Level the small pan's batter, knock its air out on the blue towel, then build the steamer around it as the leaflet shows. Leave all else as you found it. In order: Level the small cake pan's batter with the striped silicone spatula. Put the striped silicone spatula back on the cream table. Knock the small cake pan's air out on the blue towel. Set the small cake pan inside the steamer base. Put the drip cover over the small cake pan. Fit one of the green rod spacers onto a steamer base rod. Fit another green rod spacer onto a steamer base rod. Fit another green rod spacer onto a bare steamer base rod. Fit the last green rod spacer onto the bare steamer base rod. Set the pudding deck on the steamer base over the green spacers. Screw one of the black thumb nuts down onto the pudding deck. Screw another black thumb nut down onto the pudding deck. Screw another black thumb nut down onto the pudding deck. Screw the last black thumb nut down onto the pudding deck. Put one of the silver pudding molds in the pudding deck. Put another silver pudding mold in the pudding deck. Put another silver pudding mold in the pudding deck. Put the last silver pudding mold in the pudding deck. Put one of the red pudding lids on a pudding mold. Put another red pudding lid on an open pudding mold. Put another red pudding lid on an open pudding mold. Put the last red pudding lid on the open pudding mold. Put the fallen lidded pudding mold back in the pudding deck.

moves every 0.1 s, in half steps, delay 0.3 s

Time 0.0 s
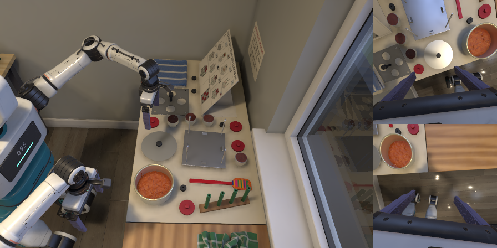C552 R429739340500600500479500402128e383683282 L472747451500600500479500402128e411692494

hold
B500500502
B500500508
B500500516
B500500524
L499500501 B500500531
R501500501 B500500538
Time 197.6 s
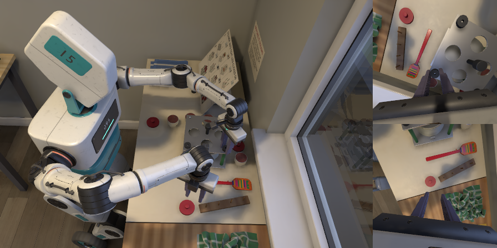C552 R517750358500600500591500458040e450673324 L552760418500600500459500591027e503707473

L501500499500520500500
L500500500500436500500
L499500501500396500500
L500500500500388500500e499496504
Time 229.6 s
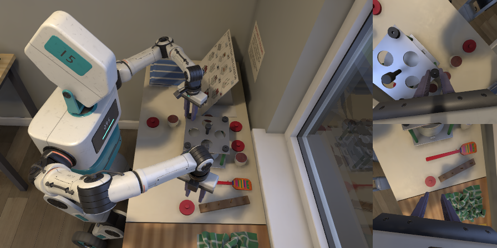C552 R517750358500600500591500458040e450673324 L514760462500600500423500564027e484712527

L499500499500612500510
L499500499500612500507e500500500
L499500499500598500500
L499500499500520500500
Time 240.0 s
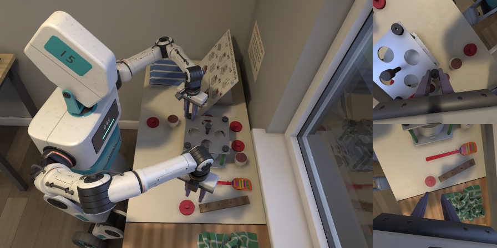C552 R517750358500600500591500458040e450673325 L514760461500600500422500562026e484712527

L501500499500556500500
L501500499500542500500
L500500497499540501500
L500500497499538501500
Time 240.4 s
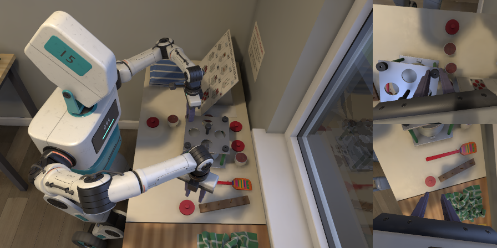C552 R517750358500600500591500458040e450673325 L514760462500600500484499599028e484713527

L500500497500534500513
L501500499499524499500
L500500497499512499500
hold
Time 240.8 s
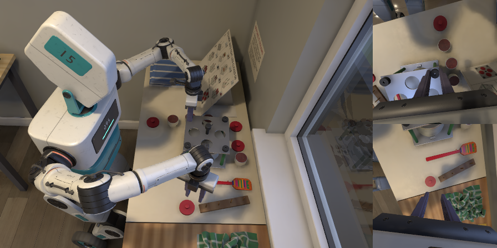C552 R517750358500600500591500458040e450673325 L514760462499600500510500600026e484713527

hold
hold
L500472500
L504440498499496501500e505468491
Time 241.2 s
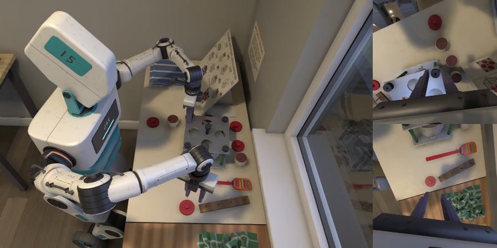C552 R517750358500600500591500458040e450673325 L514760461500600500523500597039e484713527

L515424489499476501500e509440481
L527424482500456503528e513430471
L537442474499446504500e514436464
L538468472499440504500e512452465
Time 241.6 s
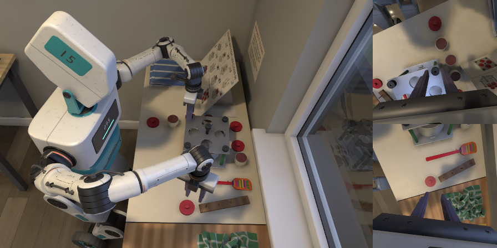C552 R517750358500600500591500458040e450673325 L514756461500600500523500597039e485710526

L538486472497438503500
L540494471497440503500
L541498472497440503500
L541502472497438503500
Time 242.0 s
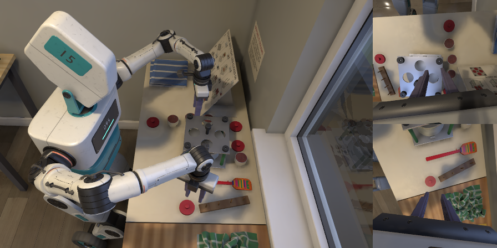C552 R516750358500600500591500458040e450673325 L521742457497600499490501600039e488697519

L538502472497438503500
L538502472497440503500e513490471
L541502472499440501500e510488471
L541502472497440500500e512490468
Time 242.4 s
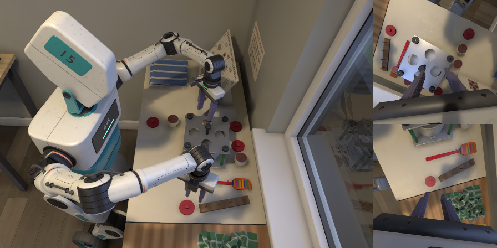C552 R517750358500600500591500458040e450673325 L530741450496600495442502581067e492696512

L542502471496440502500
R500500500 L541500472496440502500
L541500472497438500500
L541500472497438497500
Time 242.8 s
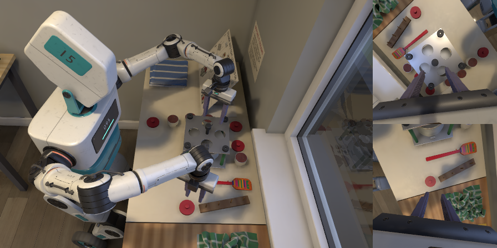C552 R517750358500600500591500458040e450673325 L539742444497600491412501547067e494694505

L542502471497440497500
L543502474496440499500e507492468
L543500474496438499500e504486466
L543498474497438497500
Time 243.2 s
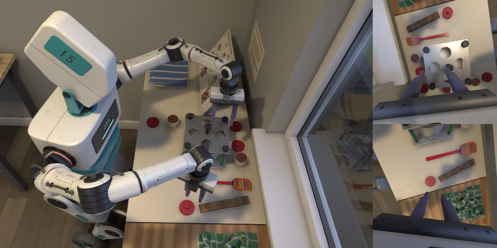C552 R517750358500600500591500458040e450673324 L548742438501599488400501502067e497693498

L543500474497440497500
L543502474496440496500
L543506474496440496500
L543512474497440497500
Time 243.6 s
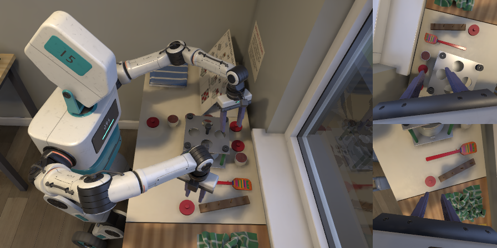C552 R516750358500600500591500458040e450673324 L557742432508599488410502457067e498691490

L544524475497438497500
L540540477496440496500
L534572480497450497500
L526600486497462497500
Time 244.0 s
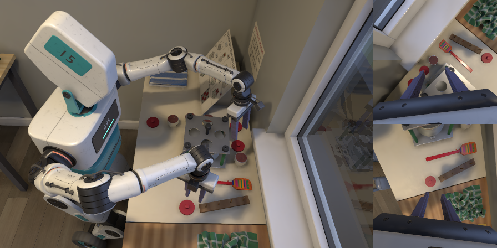C552 R516750358500600500591500458040e450673325 L567743427515598490438501422067e500692480

L515618492499480499500
L506616500e508548512
L500594500
L499566499
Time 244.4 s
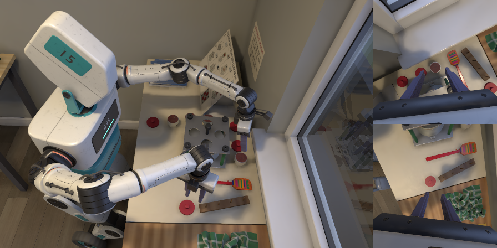C552 R516750358500600500591500458040e450673325 L574755423519598494469500405067e502700471

L499534499
L500510500
hold
hold
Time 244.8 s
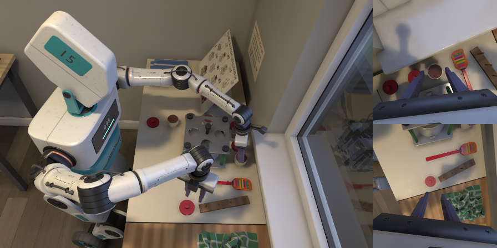C552 R517750358500600500591500458040e450673324 L575777422519598495474500403067e503709473

L500516500
L500530500
L499536501
L500530500499498499500
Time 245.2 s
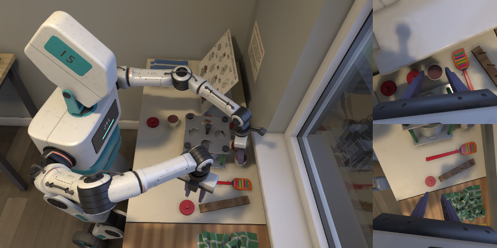C552 R517750358500600500591500458040e450673324 L575780422520598495474500403067e503710473

L501518501
hold
hold
L500500500500500500460
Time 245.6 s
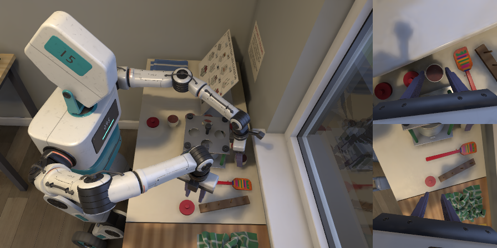C552 R517750358500600500591500458040e450673324 L575787422520598494474500403067e504713474

L500500500500500500460
L500500500500500500460
hold
L500500500500500500460
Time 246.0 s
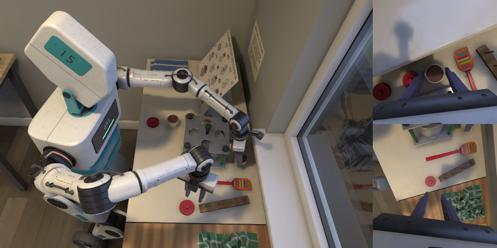C552 R517750358500600500591500458040e450673324 L575787422520598494475499403067e504713474

L500500500500500500490
L500500500500500500490
L500500500500500500490
hold
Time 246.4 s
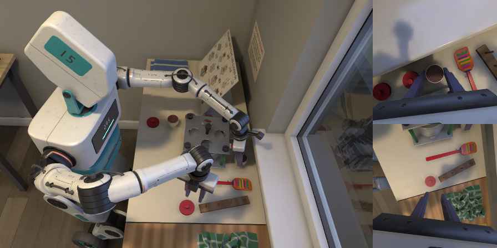C552 R517750358500600500591500458040e450673324 L575787422520598494475499403057e504713474

hold
hold
hold
hold
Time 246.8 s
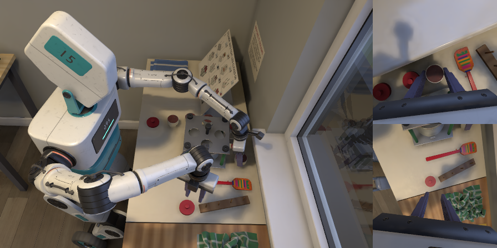C552 R517750358500600500591500458040e450673324 L575787422520598494475499403057e504713474

L500474500
L500442500
L500408500
L496388502e494442497
